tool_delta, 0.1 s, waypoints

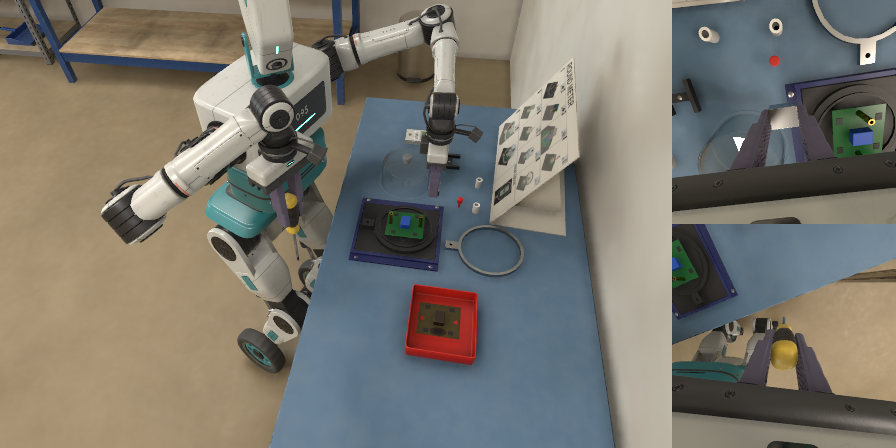R -128 769 715, 0 100 0, -65 0 -76, 29. L 215 985 1002, 1 100 0, -20 0 -98, 37. Base. Camera 1057, -4 75 67, 100 5 0

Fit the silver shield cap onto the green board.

R500500500500500499471 L456581469499499499463 B500500501
